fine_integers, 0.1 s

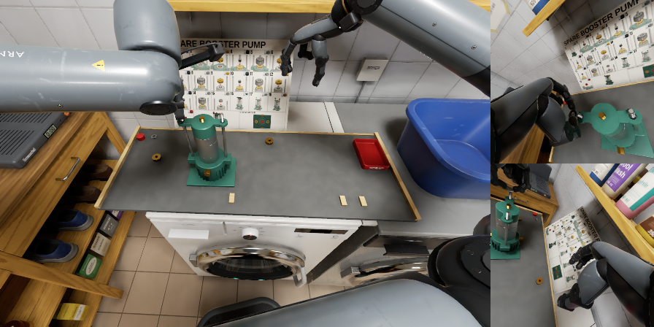R 583 -256 276, 0 -1 -100, 81 58 -1, 67, tips 16 5 124, 27 88 125, 6 89 125, -13 41 67. L 537 54 247, -1 -1 -100, -96 -28 1, 5, tips 18 -30 108, 25 -58 109, 6 -45 65, -13 -42 58. Base. Head -12 52. Camera 124 -16 547, 61 -13 -78, -21 -98 0
58254,-25591,27613,14396,27918,-119,6740,1647,458,12353,2735,8846,12524,560,8850,12466,-1313,4052,6675,53682,5430,24670,25101,-18734,-27,547,1755,-2963,10797,2494,-5817,10936,560,-4502,6508,-1349,-4230,5752,0,0,0,-2099,8999

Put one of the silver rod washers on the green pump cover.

58259,-25581,27607,14396,27920,-118,6807,1659,404,12355,2773,8890,12523,560,8870,12468,-1323,4026,6639,53912,5390,24355,25275,-18692,37,0,1878,-3369,10658,2499,-5439,10756,560,-4504,6499,-1336,-4234,5744,22,0,4,-2109,8996
